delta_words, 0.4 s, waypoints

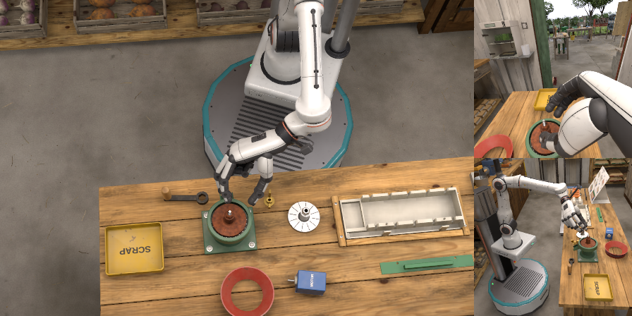R 49 1557 580, -17 75 -64, -98 -12 13, 41, tips 22 35 177, 34 98 178, 9 98 178, -14 57 94, -30 55 85. Base. Camera 1764, 2 91 40, 100 -3 0

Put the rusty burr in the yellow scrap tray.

R left 22 down 49 near 12 tipnear 3 cw 5 tipright 6 close 1t500500500i500501500m500500500r500500500l500500500 B500500500
